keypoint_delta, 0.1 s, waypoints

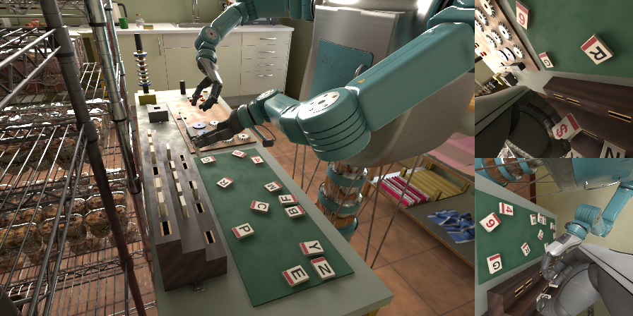R -109 308 799, -47 77 -43, 67 0 -74, 35, tips 15 22 124, 21 72 126, 4 71 125. L -96 363 645, -85 22 -48, 31 -52 -80, 28, tips 15 -23 125, 21 -66 126, 4 -67 125. Base. Camera 501, 1 53 85, 100 -3 0

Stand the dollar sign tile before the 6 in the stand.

R499488518516520522526523518t500500500i500500500m500499500 L487520502487507524494478507t501494499i500504499m500502500 B500500500
